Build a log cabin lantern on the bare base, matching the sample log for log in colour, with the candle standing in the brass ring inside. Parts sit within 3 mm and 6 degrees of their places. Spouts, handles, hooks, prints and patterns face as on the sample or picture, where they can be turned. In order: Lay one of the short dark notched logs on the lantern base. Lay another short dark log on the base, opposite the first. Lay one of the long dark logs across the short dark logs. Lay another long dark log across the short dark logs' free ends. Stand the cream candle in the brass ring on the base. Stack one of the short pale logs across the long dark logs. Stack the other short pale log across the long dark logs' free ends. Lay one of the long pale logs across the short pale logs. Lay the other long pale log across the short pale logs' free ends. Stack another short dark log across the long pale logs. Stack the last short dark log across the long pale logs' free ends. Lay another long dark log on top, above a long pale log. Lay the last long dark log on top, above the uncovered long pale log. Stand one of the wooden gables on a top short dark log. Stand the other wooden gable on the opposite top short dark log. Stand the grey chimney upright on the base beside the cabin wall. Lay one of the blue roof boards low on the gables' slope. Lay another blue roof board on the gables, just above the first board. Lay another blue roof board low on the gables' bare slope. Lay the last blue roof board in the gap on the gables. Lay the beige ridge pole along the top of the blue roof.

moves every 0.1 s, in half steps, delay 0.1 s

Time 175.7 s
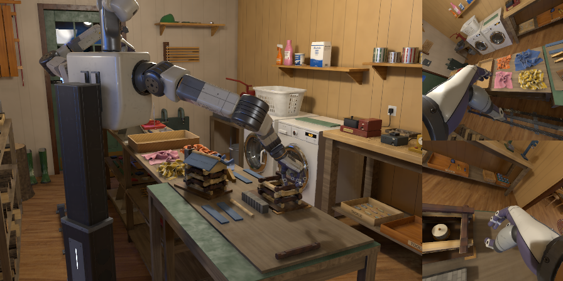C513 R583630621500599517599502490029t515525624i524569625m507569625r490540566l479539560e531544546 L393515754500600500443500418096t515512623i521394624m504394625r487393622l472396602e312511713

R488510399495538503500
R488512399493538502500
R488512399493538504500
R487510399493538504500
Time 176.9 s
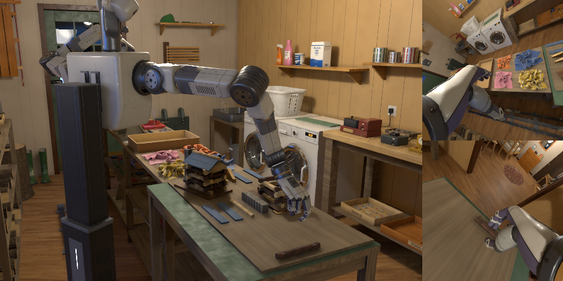C513 R575637558501600503559502419029t515525624i524569625m507569625r490540566l479539560e529522537 L393515754500600500443500418096t515512623i521394624m504394625r487393622l472396602e312511713

R495562443496522501500
R496574470498510501500
R497564489499504502500
R501540498
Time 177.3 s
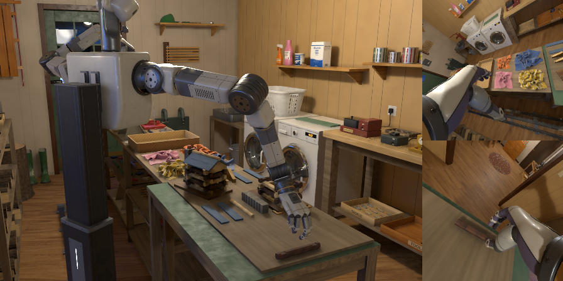C513 R574647544500600500544500410029t515525624i524569625m507569625r490540566l479539560e529530537 L392515754500600500443500418096t515512623i521394624m504394625r487393622l472396602e312511713

R501518502
hold
hold
R500500500
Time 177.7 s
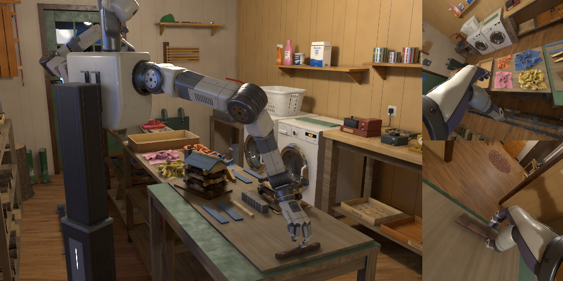C513 R574653544500600500544500410029t515525624i524569625m507569625r490540566l479539560e528536537 L393515754500600500443500418096t515512623i521394624m504394625r487393622l472396602e312511713

hold
hold
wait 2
R500516500
R500534500
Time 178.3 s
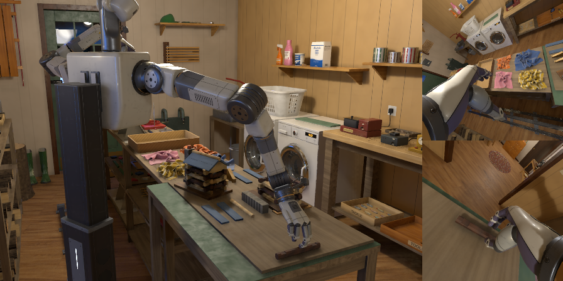C513 R574653544500600500544500410029t515525624i524569625m507569625r490540566l479539560e528536537 L393515754500600500443500418096t515512623i521394624m504394625r487393622l472396602e312511713

R500540500
R502532501
R500516500
R500504500
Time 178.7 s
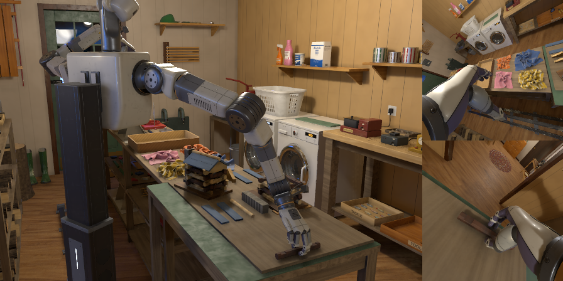C513 R574660544500600500544500410029t515525624i524569625m507569625r490540566l479539560e527543538 L393515754500600500443500418096t515512623i521394624m504394625r487393622l472396602e312511713

hold
hold
hold
Rt500505500i500495500m499495500
hold
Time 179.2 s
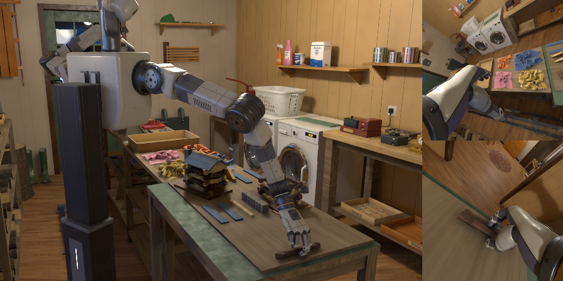C513 R574660544500600500544500410029t515525624i524569625m507569625r490540566l479539560e527543539 L392515754500600500443500418096t515512623i521394624m504394625r487393622l472396602e312511713

Ri500495500m500495500
Rt500504500i500495500m500495500
Rt500504500i500495500m500495500
Rt500504500i500495500m500495500
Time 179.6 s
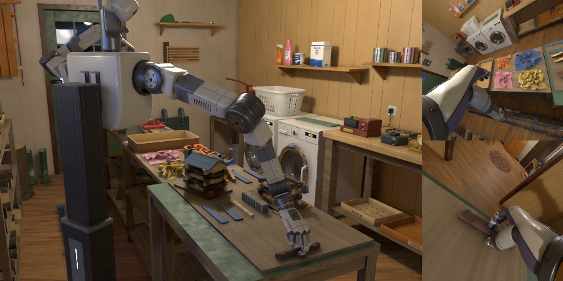C513 R574660544500600500544500410018t515530624i524563625m506563625r490540566l479539560e527543539 L393515754500600500443500418096t515512623i521394624m504394625r487393622l472396602e312511713

Rt500501500i500499500m500499500
Rt501506498i499498499m500498499l500500499
Rt501512496i499496498m500496497r500500497l501500497
Rt502515495i499493498m500494497
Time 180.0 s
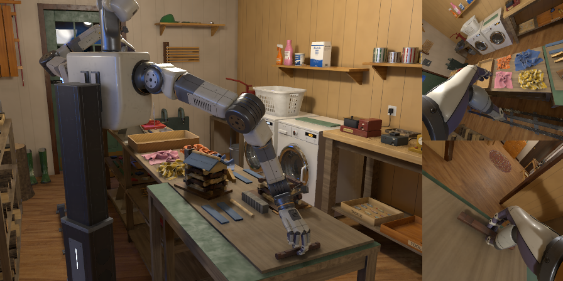C513 R574660544500600500544500410015t515531625i524561626m506561626r490540566l478539560e527543539 L393515754500600500443500418096t515512623i521394624m504394625r487393622l472396602e312511713

R500492500i499493498r500500497
R500474500t501513496m499493497r500500497l501500497
R499448502498498499500i499492497
R500422508498496499500r500500497
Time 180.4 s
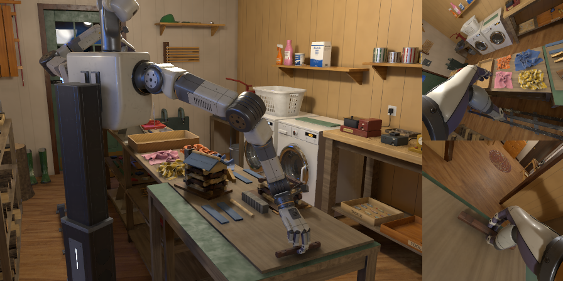C513 R574658544500600500544500410013t515533624i524561626m507561625r490540562l479539557e527541538 L393515754500600500443500418096t515512623i521394624m504394625r487393622l472396602e312511713

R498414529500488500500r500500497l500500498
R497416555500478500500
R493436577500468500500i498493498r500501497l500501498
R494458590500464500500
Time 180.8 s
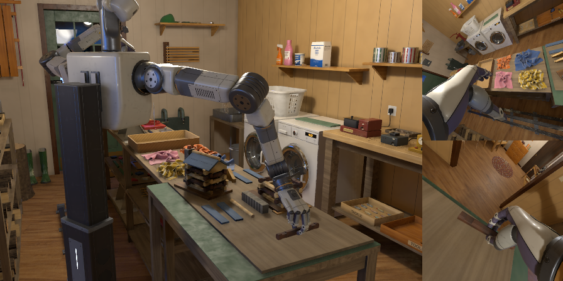C513 R573642550501600499551499414013t515532624i524560625m506561625r491540559l479539554e529526537 L393515754500600500443500418096t515512623i521394624m504394625r487393622l472396602e312511713

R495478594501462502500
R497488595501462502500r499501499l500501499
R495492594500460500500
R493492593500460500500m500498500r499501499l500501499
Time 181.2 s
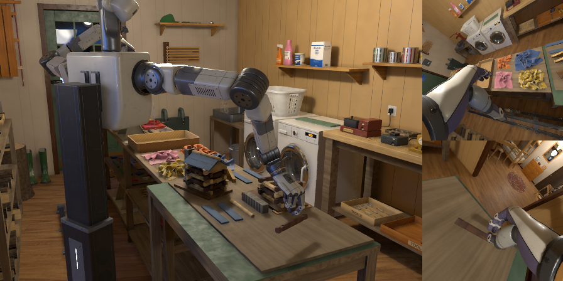C513 R572635569500600500572500431000t516542621i523555624m506556623r490541557l479540552e529525537 L393515754500600500443500418096t515512623i521394624m504394625r487393622l472396602e312511713

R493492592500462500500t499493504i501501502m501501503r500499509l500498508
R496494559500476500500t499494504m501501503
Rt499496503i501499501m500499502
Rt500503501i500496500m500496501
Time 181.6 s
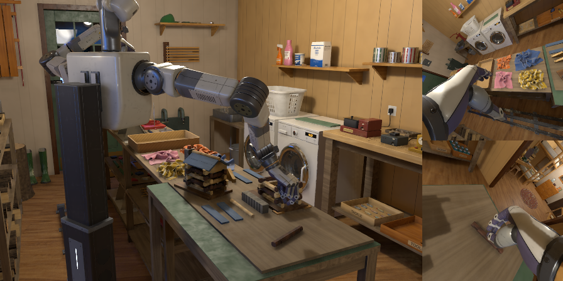C513 R571634586500600499587499451002t515539624i523556625m506555625r490540563l478539558e529532539 L392515754500600500443500418096t515512623i521394624m504394625r487393622l472396602e312511713

Rt500505500i500495500m500495500
Rt500491500i500508500m500510500
R500498494497504495500t500484500i500516501m500517500
R500500485492508492500m500516500
